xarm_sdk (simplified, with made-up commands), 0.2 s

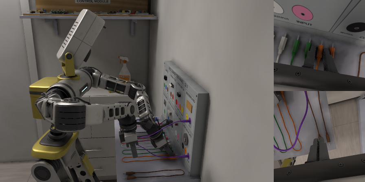R 382 -189 103, 19 4 -98, 23 -97 0, 3. L 537 -21 16, 56 14 -82, 23 -97 0, 20. Base. Camera 492 -1059 685, -11 94 -32, 99 12 1
right.set_servo_cartesian([381.9, -188.9, 103.1, 179.8, -11.1, 13.2])
right.set_gripper_position(20)
left.set_servo_cartesian([537.3, -20.6, 15.6, -179.9, -35.3, 13.5])
left.set_gripper_position(155)
base.move(0.0, 0.0, 0.0)

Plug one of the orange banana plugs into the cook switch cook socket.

right.set_servo_cartesian([382.3, -189.1, 102.7, 179.8, -11.1, 13.2])
right.set_gripper_position(44)
left.set_servo_cartesian([537.3, -21.3, 14.6, -180.1, -34.6, 13.6])
left.set_gripper_position(0)
base.move(0.2, 0.0, 0.0)
